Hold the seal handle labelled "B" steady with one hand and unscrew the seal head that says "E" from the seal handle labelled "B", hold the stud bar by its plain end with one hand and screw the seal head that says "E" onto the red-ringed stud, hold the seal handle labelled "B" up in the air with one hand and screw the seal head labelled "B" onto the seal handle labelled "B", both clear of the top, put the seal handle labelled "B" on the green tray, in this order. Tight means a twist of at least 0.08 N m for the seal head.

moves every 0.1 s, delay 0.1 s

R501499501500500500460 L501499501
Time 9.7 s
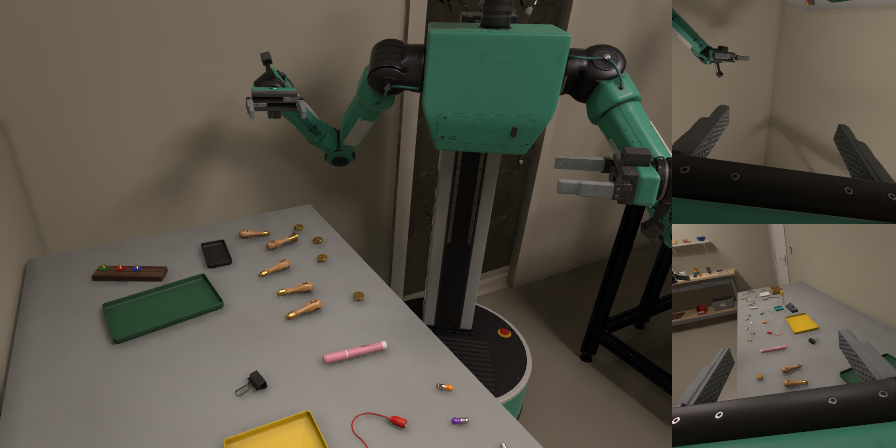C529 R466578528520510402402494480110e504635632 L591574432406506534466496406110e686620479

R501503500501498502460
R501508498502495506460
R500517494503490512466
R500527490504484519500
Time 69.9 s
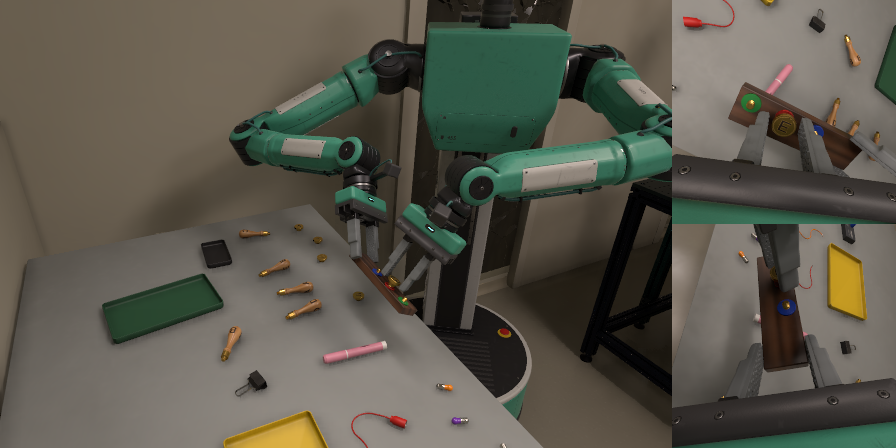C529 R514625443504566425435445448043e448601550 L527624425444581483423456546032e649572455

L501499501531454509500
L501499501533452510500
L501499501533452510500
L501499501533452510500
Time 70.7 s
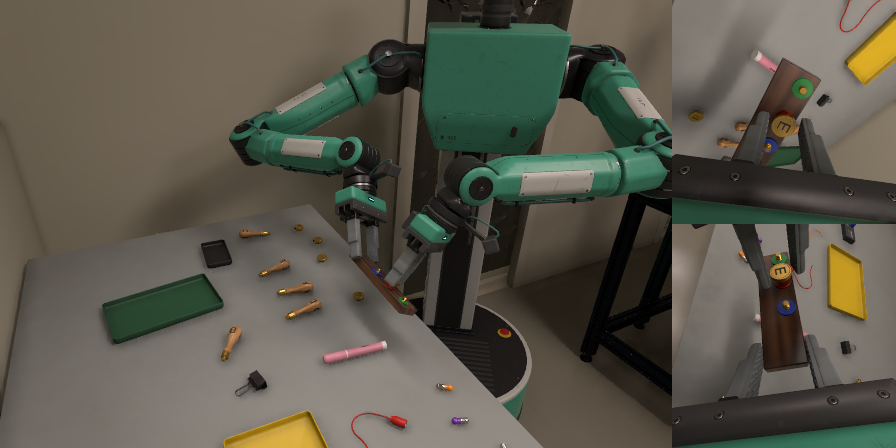C529 R514625443504566425435445448043e448601550 L527624425444581484479467408032e648581456

L501499501532453510500
L501499501533452510500
L501499501533451509500
L501499501533452509500
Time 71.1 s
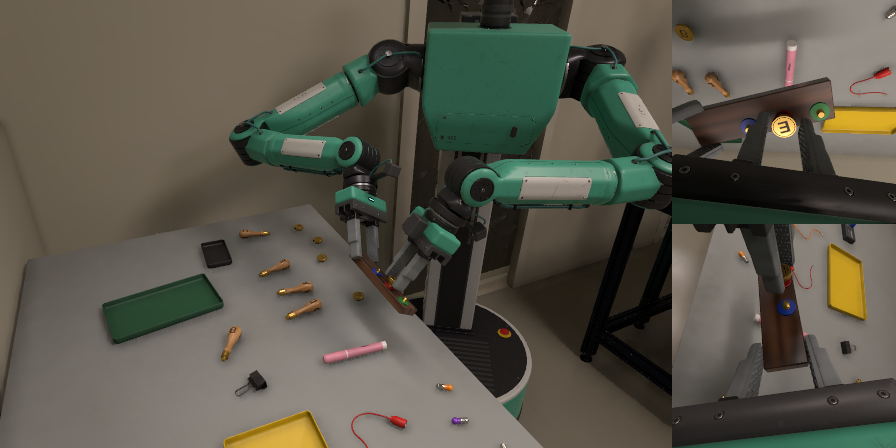C529 R514625443504566425435445448043e448601550 L527624425444581484539509408032e647587458

L500499501532452509500
L501499501532452510500
L501498501532452510500
L502499501532452509500
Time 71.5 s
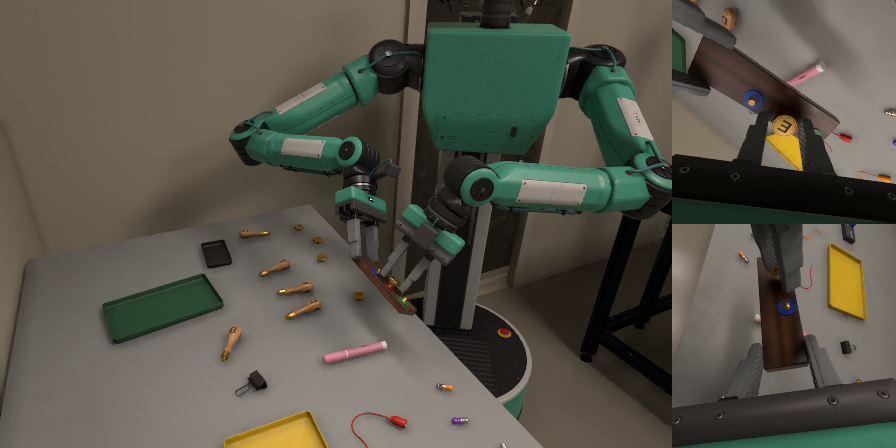C529 R514625443504566425435445448043e448601550 L527624425444581484580549466032e646594461

L501499501533452509500
L501499501533452509500
L501500501533451509500e490521511
L501499501532452509500
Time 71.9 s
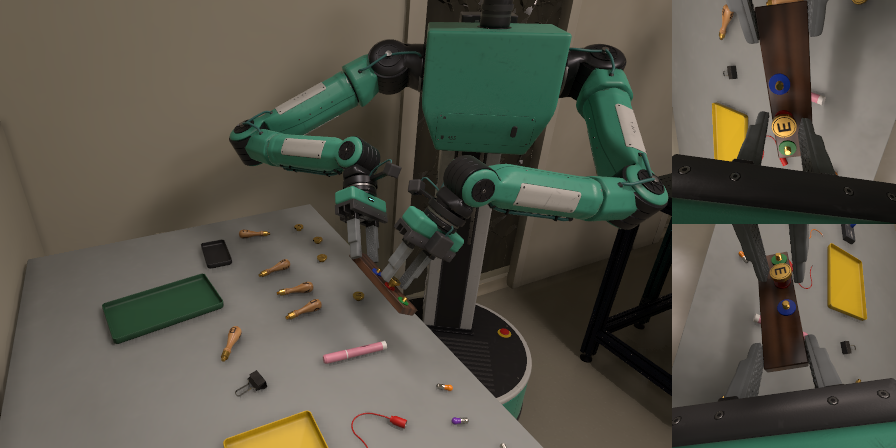C529 R514625443504566425435445448043e448602550 L527624425444581484568556547032e643601464

L501499502532452510500
L501498501530455509482
L501499501519471505500
hold
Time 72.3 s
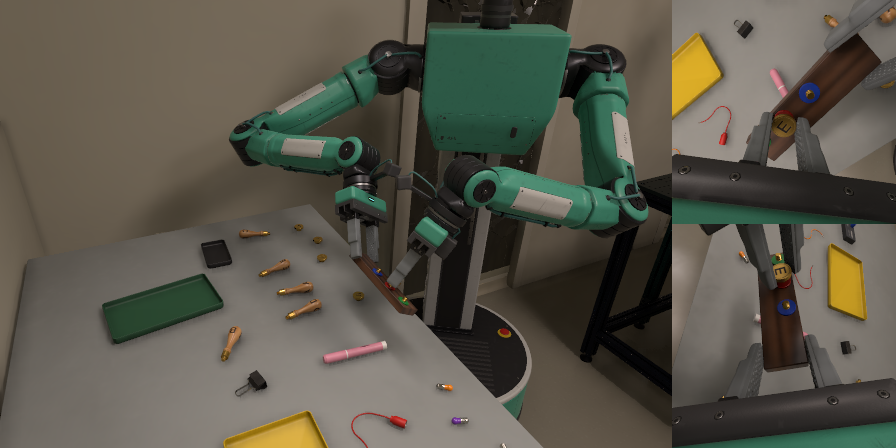C529 R514624443503566425435445448043e448602549 L527624425444581484521533592024e639608468

L501499501501498501500
L501499501498503500500
L501499501487519496500
L501499501475537493500
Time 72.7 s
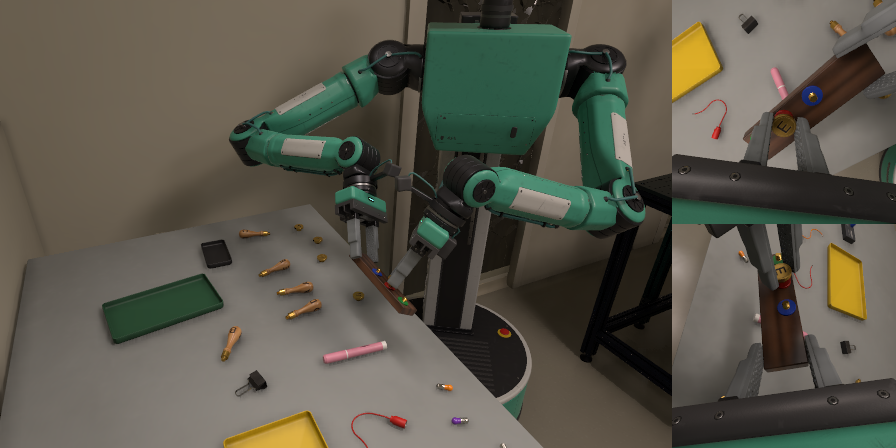C529 R514624443503566425435445448043e448602549 L527624425444581484529537588024e640607467

L501499501469546491500
L501499501467548491500
L501498501467549491500
L501499502467549490500
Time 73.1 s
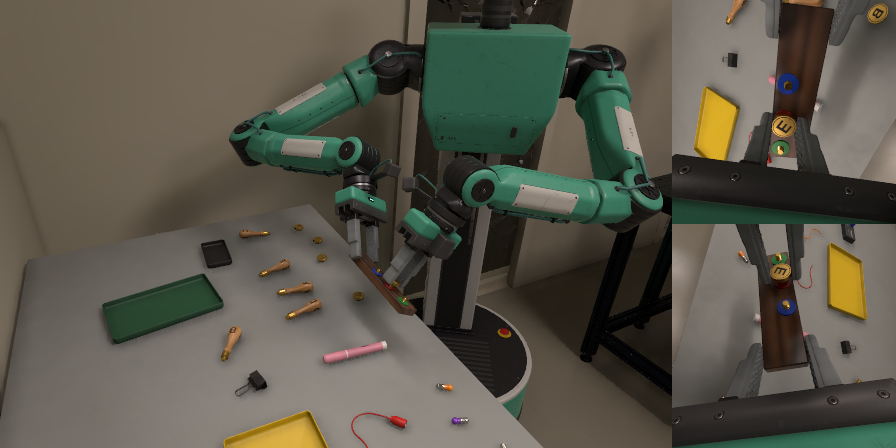C529 R514625443503566425434445448043e448602549 L527624425444581484577558527024e644600463

R501498500499500500500 L501498501467548490500
L502499501467548491500
L502499501468548491500
L501499502468548490500
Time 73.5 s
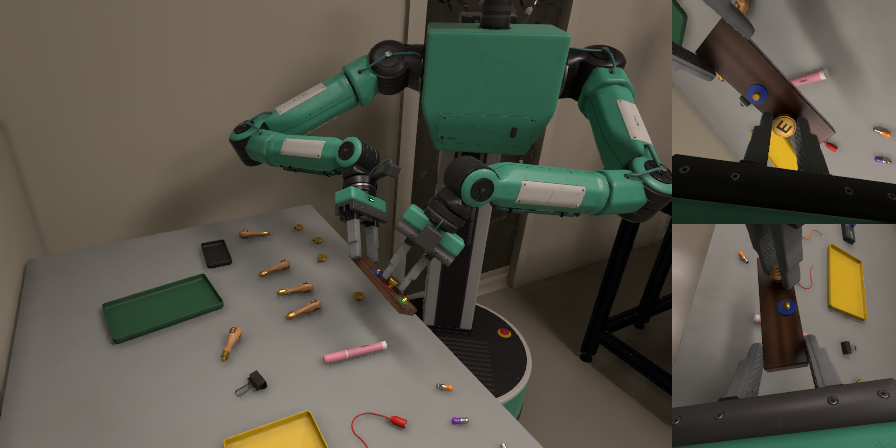C529 R514625443504566425435445448043e448602549 L527624425444581484574540446024e647592460

R501498501 L501498501468547490500
L501499502467548490500
L502499501467549491500
L502499501467548491500
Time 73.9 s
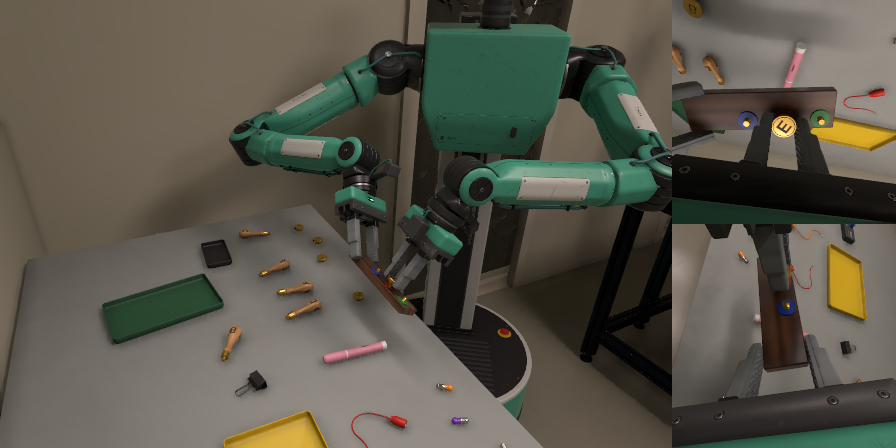C529 R514625443504566425435445448043e448602550 L527624425444581484522496403024e648586458

L501499501467548490500
L501498501468548490500
L501498502467549490500
L502498501467548491500
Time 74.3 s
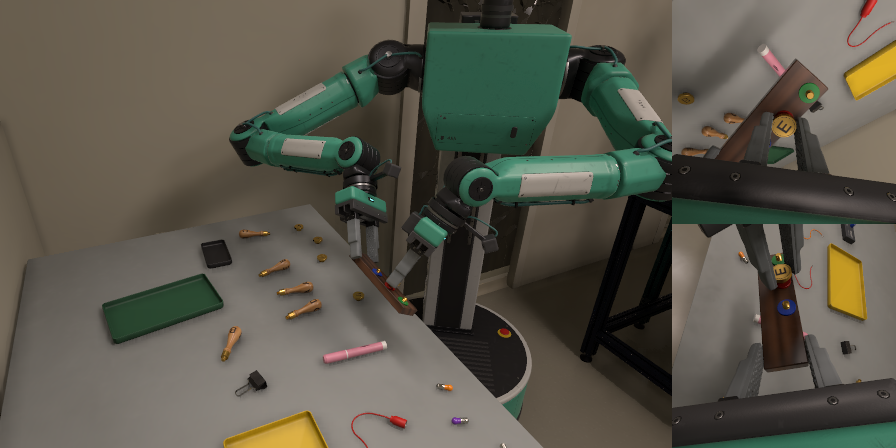C529 R514624443504566425434445448043e448602550 L526624425444581483455453424024e648580456

L502499501468548490500
L502499501468549490500
L501499501467549490500
L501498501467548490500
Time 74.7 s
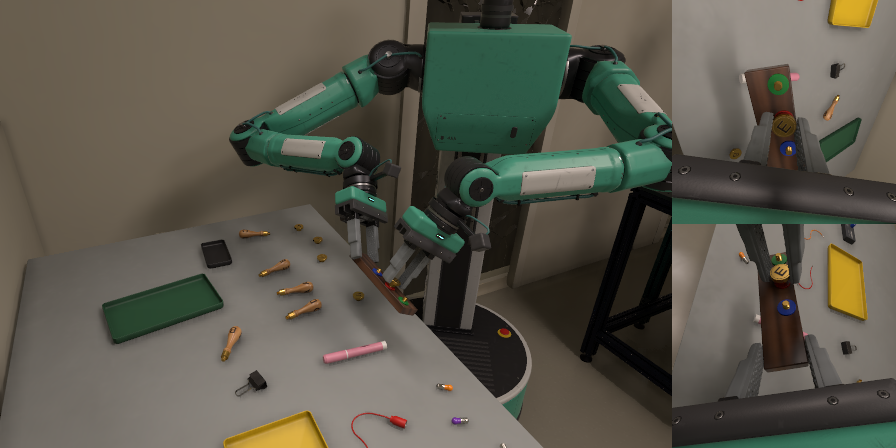C529 R514625443504566425434445448043e448602550 L526624425444581484417444507024e649575455

L502498501467548490500
L502499502469545491500
L502499501480529494500
hold
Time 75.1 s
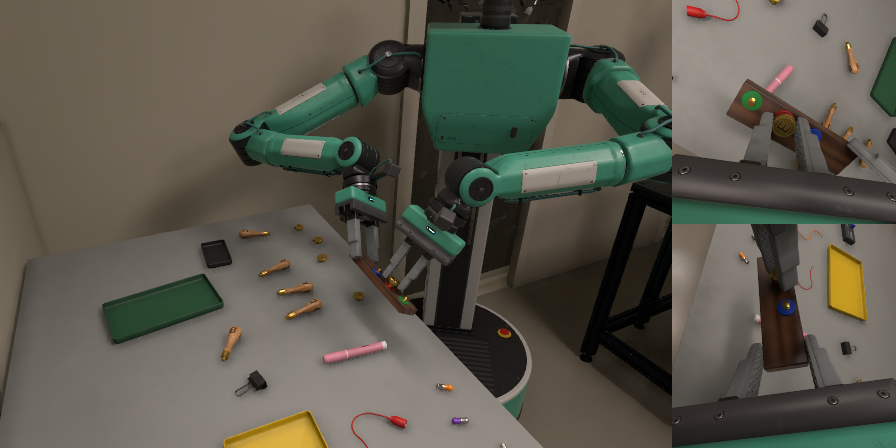C529 R514624443504566425434445448043e448602550 L527624425444581484431465564024e649571455

hold
hold
L501499501500500500510
L501498501500500500508
hold
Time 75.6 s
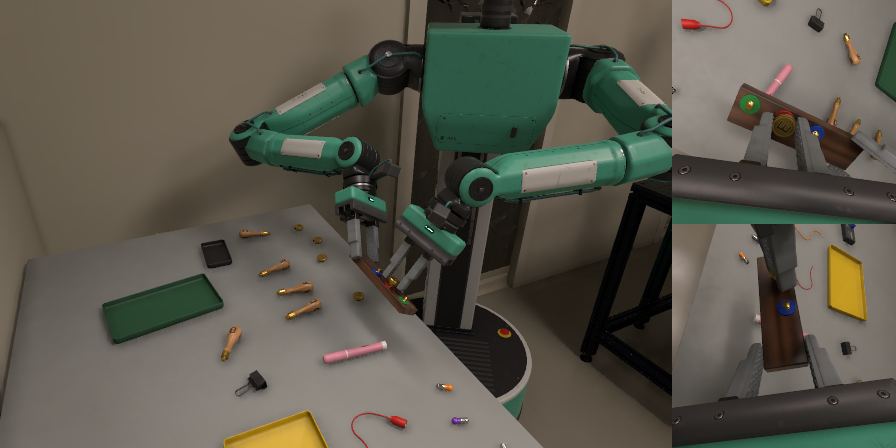C529 R514625443503566425434445448043e448602550 L527624425444581484431465564033e648571455

hold
L501499501507490502500
L501499501519471505500
L502500501529457508500
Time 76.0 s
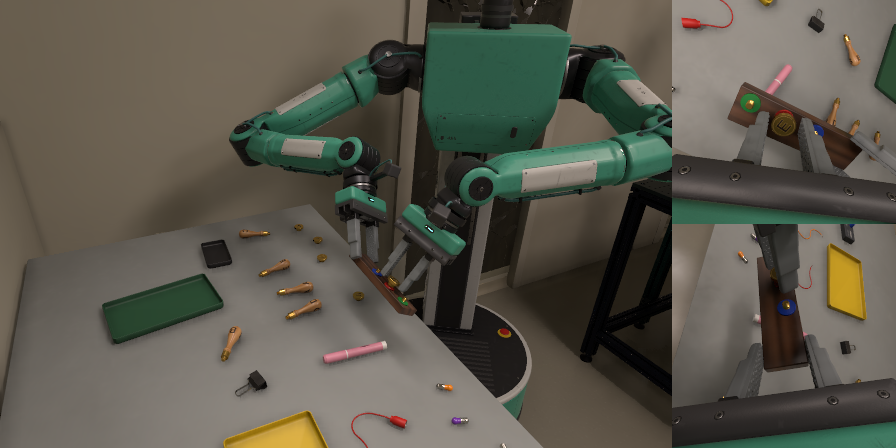C529 R514625443503566425434445449043e448602550 L527624425444581484423456546032e648572455

L501499501533452510500
L501499501533451510500
L501499501533451510500
L501499502533452510500
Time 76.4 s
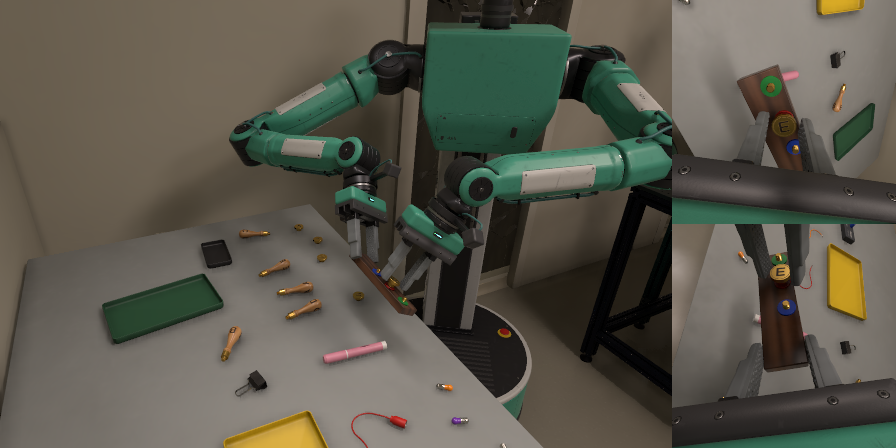C529 R514625443503566425434445448043e448602550 L527624425444581484423442474032e648577455

L501499501533451510500
L501499501533451510500
L501499501533452509500
L501500501533451509500
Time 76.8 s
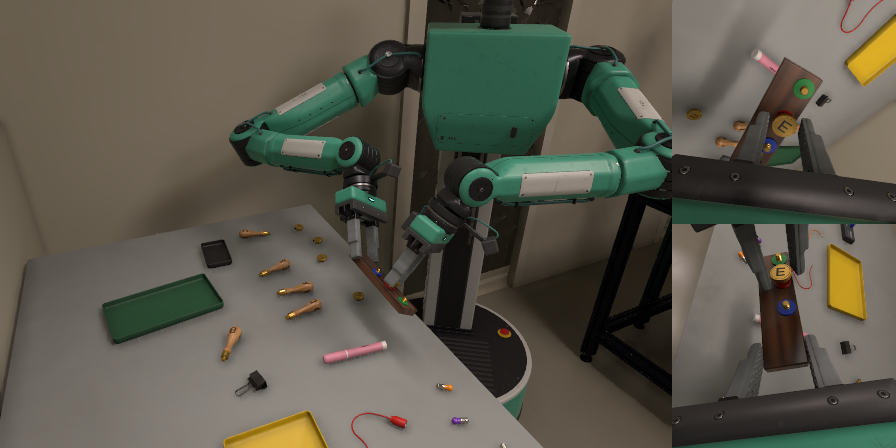C529 R514625443503566425434445448043e448602550 L527624425444581484480468407032e648582457

L501499501533451510500
L501499501533451510500
L501499501533451510500
L501499501533451509500
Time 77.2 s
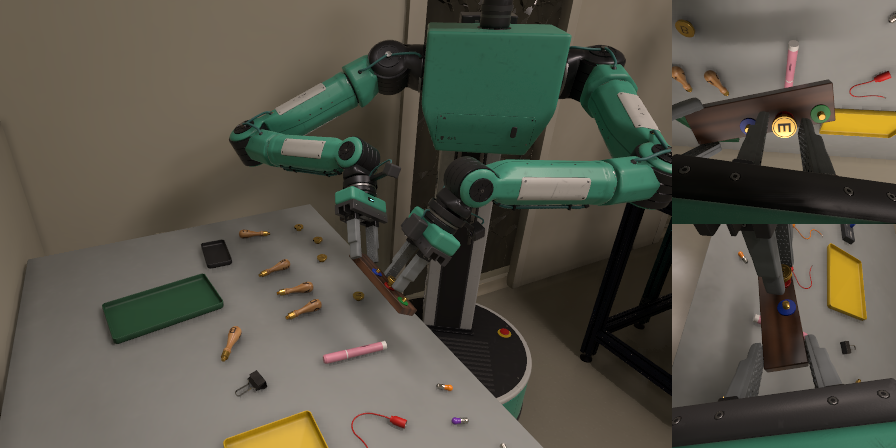C529 R514625443503566425434445448043e448602550 L527624425444581484541511409032e647588458

L501499501532452509500
L501499501533451510500
L501499501533450510500
L501499501533451509500
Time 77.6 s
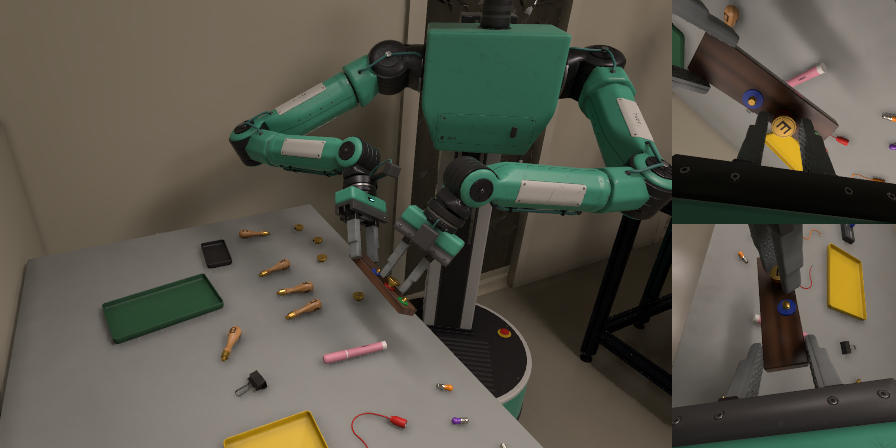C529 R514625443503566425434445448043e448602550 L526624425444581484581550470032e646595461

L501499502533451510500
L501499501533451510500
L501499501533451510500
L501498501533451509500
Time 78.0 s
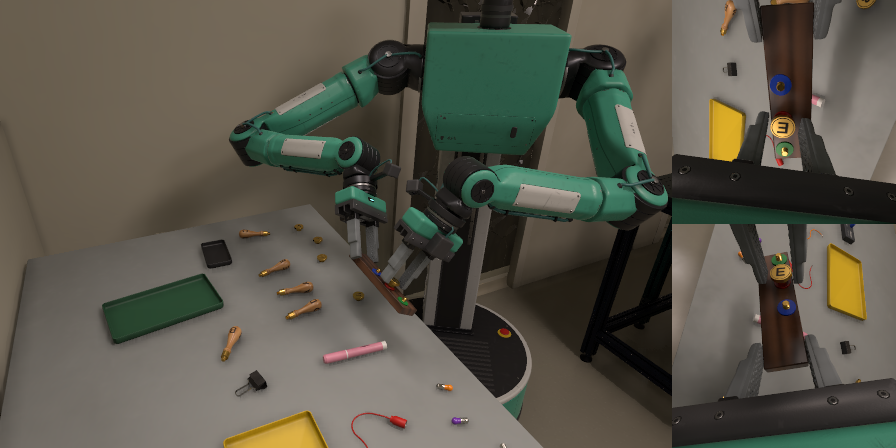C529 R514625443503566425434445448043e448602549 L526624425444581484560553560032e643602464

L501499501533451509500e486520514
L501499501526462507482
L501500502513481504500
hold
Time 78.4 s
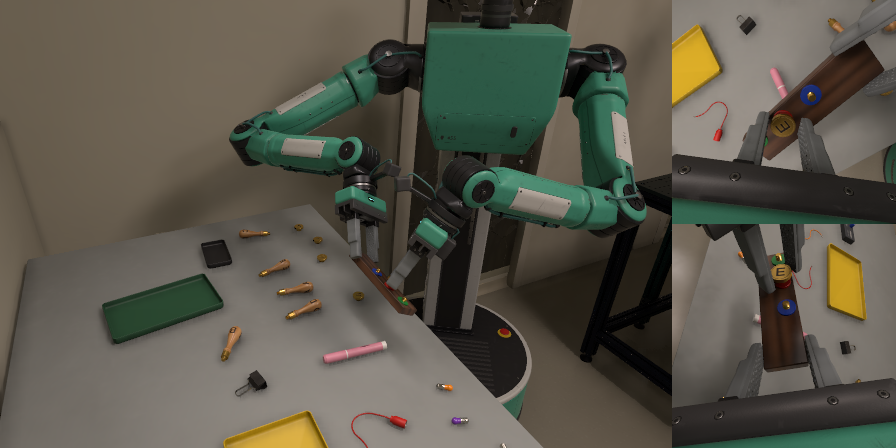C529 R514625443504566425435445448043e448601550 L526624425444581484515529595024e639609469

L502498501500499500500
L501498501493510498500
L501499501480529495500
L501499501470544492500
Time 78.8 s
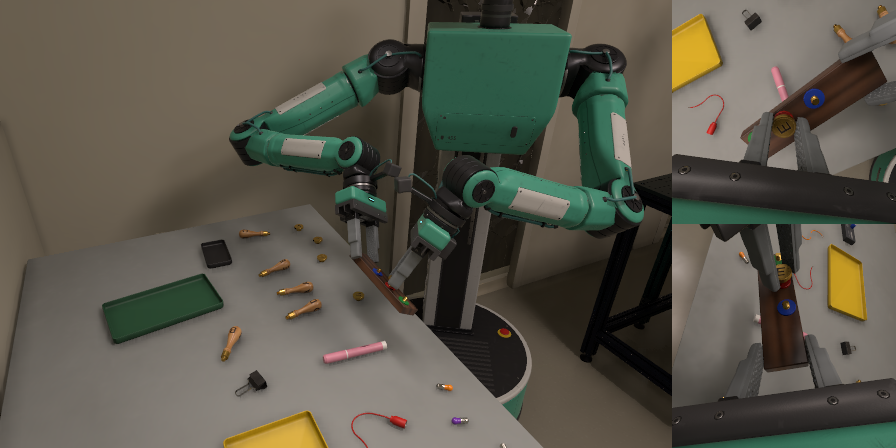C529 R514625443504566425435445448043e448601550 L526624425444581484531539587024e640607467

L502499501467548491500
L501498501467548490500
L501499501467549490500
L501499501467549490500
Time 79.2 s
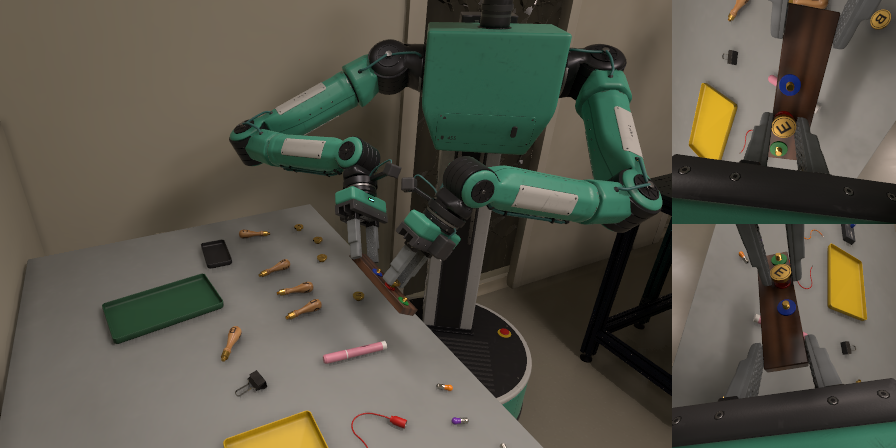C529 R514625443504566425434445448043e448602550 L526624425444581483578558522024e644599463

L502499501467549490500
L502498501467549491500
L501499501467549490500
L501499501467548490500
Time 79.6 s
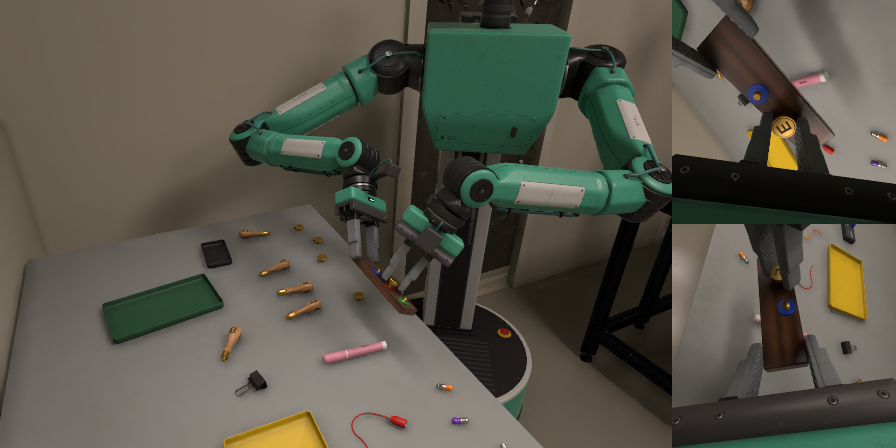C529 R514625443504566425434445448043e448602550 L526624425444581484572538442024e646591460

L501499501467549490500
L502499501467549491500
L502499501467549491500
L501498501467549490500
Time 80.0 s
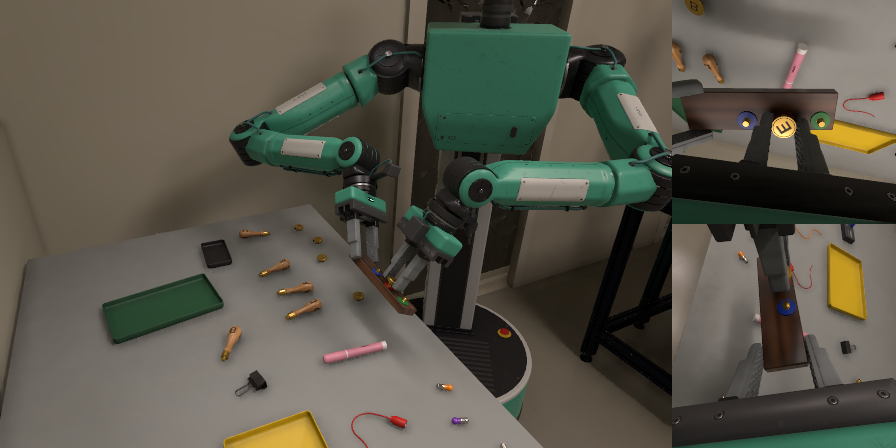C529 R514625443504566425435445448043e448602549 L526624425444581484524497403024e648585457

L501498501467548490500
L501498502467549490500
L501499502467549490500
L501499501467550490500
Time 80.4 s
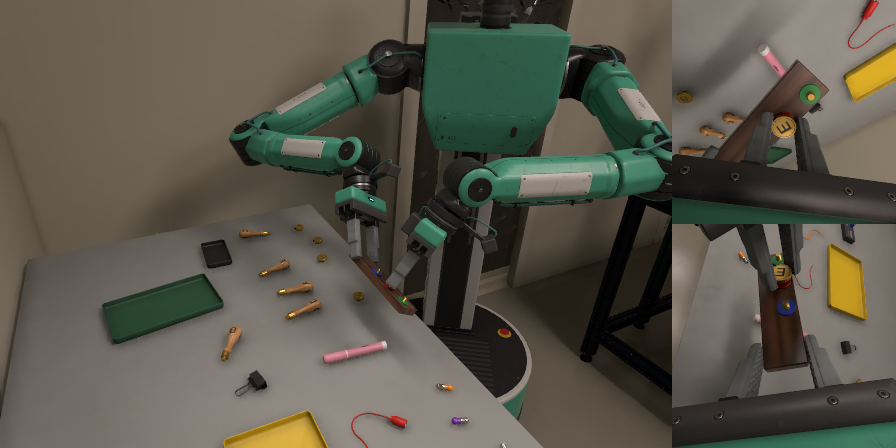C529 R514624443504566425434445448043e448601550 L526624425444581483456454423024e648579456

L501499501467550490500
L502499501467549490500
L502499501467549490500
L501499501467549490500
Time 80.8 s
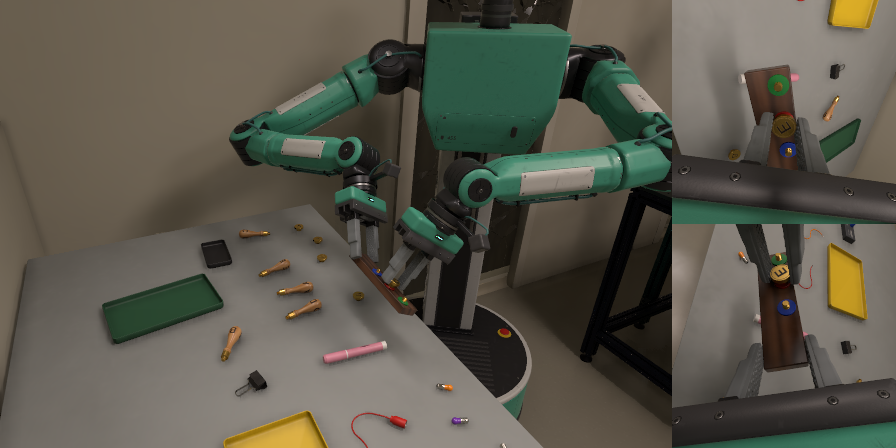C529 R514625443504566425434445448043e448602550 L526624425444581484417444507024e648574455

L501499501467549490500
L501499501474538492500
L502498501486520495500
hold
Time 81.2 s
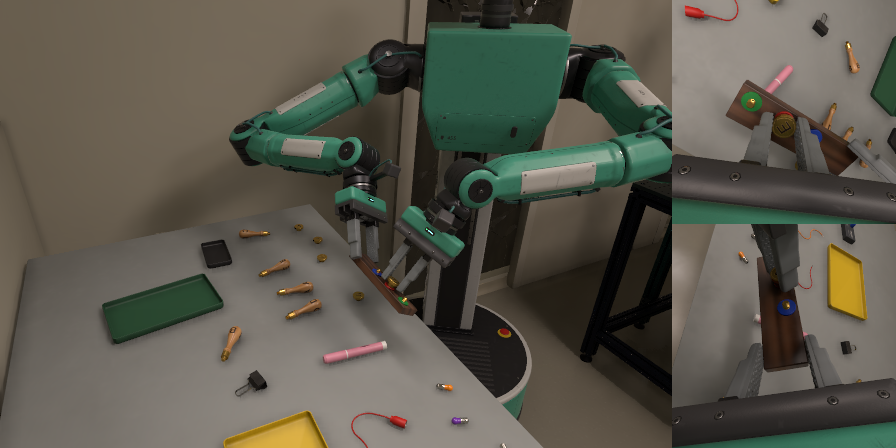C529 R514625443504566425434445448043e448602550 L526624425444581484431464563024e648571455

hold
hold
L501499501500500500510
L501499501500500500508
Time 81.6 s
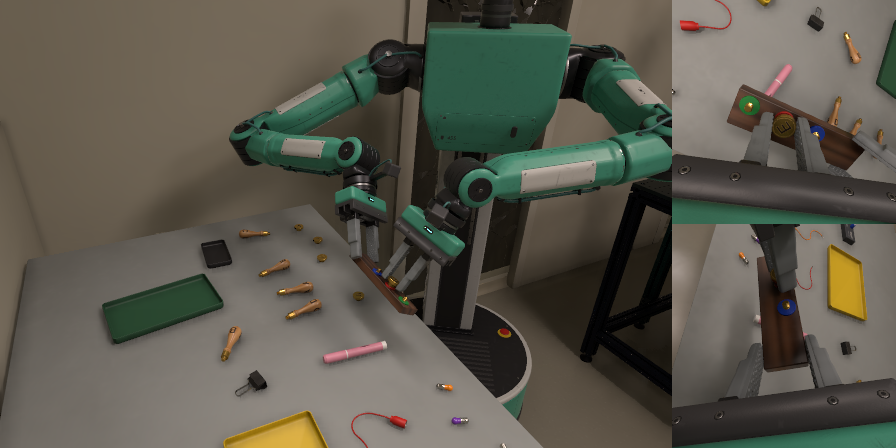C529 R514624443504566425434445448043e448601550 L526624425444581484432466565029e648571455

hold
hold
L501499501507489502500
L501499501519471506500
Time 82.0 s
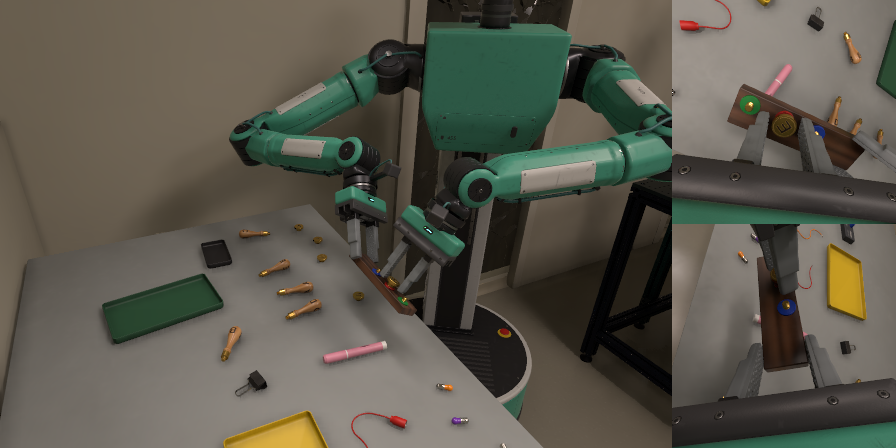C529 R514625443503566425434445449043e448602550 L526624425444581484429463560032e648571455

L502499502529457508500
L502499501533451509500
L501498501533451510500
L501500501533451510500
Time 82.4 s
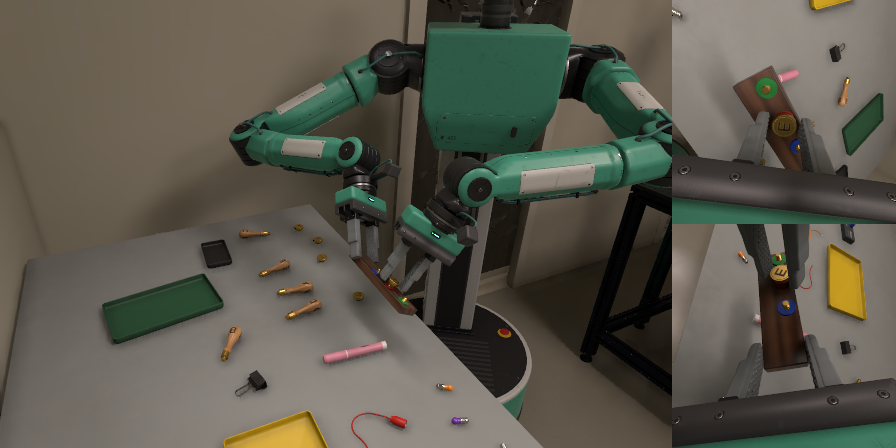C529 R514624443503566425434445448043e448602550 L526624425444582484419442486032e648575455

L501499501533451510500
L501499501533451510500
L501499502533451510500
L501499502534450510500
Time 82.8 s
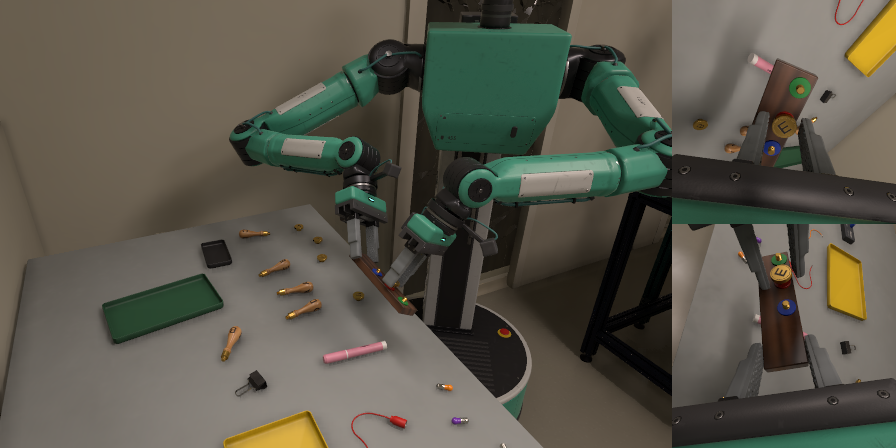C529 R514625443503566425434445448043e448602550 L526624425444581484472463411032e648580456

L501499501533451510500
L501498500533451510500
L501499501533451510500
L501499501533451509500
